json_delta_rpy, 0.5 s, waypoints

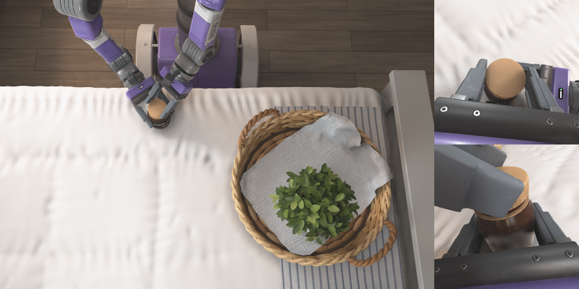R 510 -109 37, 77 58 -26, 60 -80 0, 70. L 505 -113 105, 53 -56 -64, -73 -69 0, 58. Camera 1059 25 1399, -32 3 -95, 1 100 3

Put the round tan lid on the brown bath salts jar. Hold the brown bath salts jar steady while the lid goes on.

{"right": {"position": {"x": 0.0, "y": -0.1, "z": -0.9}, "rotation": {"roll": -0.2, "pitch": -0.1, "yaw": 0.0}, "grip": 0.57}, "left": {"position": {"x": -0.3, "y": -0.2, "z": -1.5}, "rotation": {"roll": 1.4, "pitch": 1.5, "yaw": 0.0}, "grip": 0.78}}
